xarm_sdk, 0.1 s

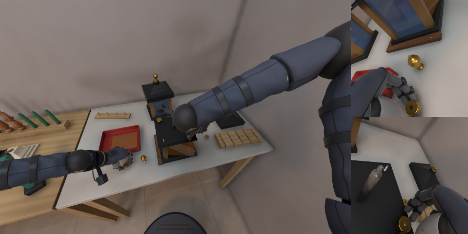R 444 -71 178, 0 0 -100, 85 -52 0, 30, tips 15 26 125, 22 76 126, 6 66 126, -10 40 66, -22 39 59. L 379 243 15, 0 0 -100, -77 63 0, 20, tips 15 -29 124, 24 -63 126, 6 -64 125, -10 -41 61, -22 -40 55. Base. Head 0 45. Camera 132 -1 590, 71 0 -70, 0 -100 0
right.set_servo_cartesian([443.6, -71.4, 177.9, -179.9, 0.1, 58.7])
right.set_gripper_position(262)
right.move_thumb(14.8, 26.2, 124.8)
right.move_index(22.3, 76.0, 126.3)
right.move_middle(5.9, 65.6, 125.6)
right.move_ring(-9.9, 40.3, 65.8)
right.move_little(-21.5, 39.0, 59.5)
left.set_servo_cartesian([379.3, 242.7, 15.4, -179.9, 0.0, -129.3])
left.set_gripper_position(174)
left.move_thumb(15.4, -28.7, 124.3)
left.move_index(24.1, -62.6, 125.7)
left.move_middle(6.0, -64.1, 125.4)
left.move_ring(-9.7, -41.3, 60.9)
left.move_little(-21.7, -40.0, 55.1)
base.move(0.0, 0.0, 0.0)
head.move(0.1, 44.8)

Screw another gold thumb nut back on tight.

right.set_servo_cartesian([444.8, -68.2, 177.8, -179.9, -0.3, 58.6])
right.set_gripper_position(185)
right.move_thumb(15.8, 32.2, 123.8)
right.move_index(23.3, 70.0, 125.3)
right.move_middle(5.9, 63.6, 124.6)
right.move_ring(-9.9, 40.4, 66.0)
right.move_little(-20.7, 39.6, 59.7)
left.set_servo_cartesian([379.4, 243.7, 15.0, -179.9, 0.0, -129.2])
left.set_gripper_position(40)
left.move_thumb(16.6, -33.8, 123.2)
left.move_index(23.0, -59.0, 124.9)
left.move_middle(6.1, -62.7, 124.9)
left.move_ring(-9.7, -41.3, 61.0)
left.move_little(-21.5, -40.0, 55.1)
base.move(0.1, 0.0, 0.0)
head.move(0.1, 44.9)
